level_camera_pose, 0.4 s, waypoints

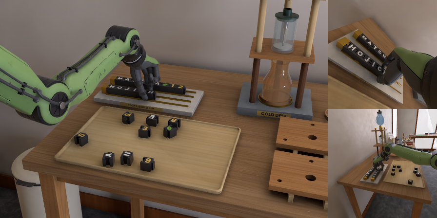R -50 561 1101, 18 98 -6, 32 0 95, 18, tips 14 24 124, 15 70 125, 6 45 69, -10 40 63. Base. Camera 596, 0 49 87, 100 0 0
R488640525518598494532500595018t500500500i500500500m500500500r500500500 B500500500

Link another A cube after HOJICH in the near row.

R488639525518598494532500595019t501500500m500500504r500500503
